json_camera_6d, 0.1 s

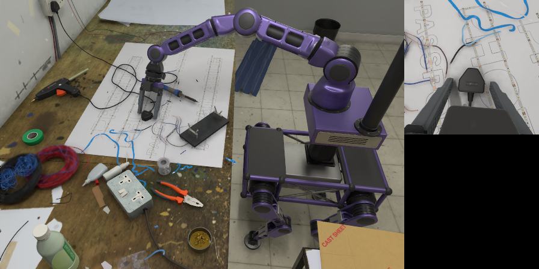R -223 -87 1255, -22 92 31, -90 -32 31, 65. Camera 860, 0 -70 -72
{"arm": {"position": [-0.223, -0.087, 1.255], "rotation": [-0.389, 0.214, -0.896, -0.896, -0.316, 0.313], "gripper": 0.065}}

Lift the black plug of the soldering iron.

{"arm": {"position": [-0.223, -0.087, 1.255], "rotation": [-0.389, 0.213, -0.896, -0.895, -0.316, 0.313], "gripper": 0.025}}
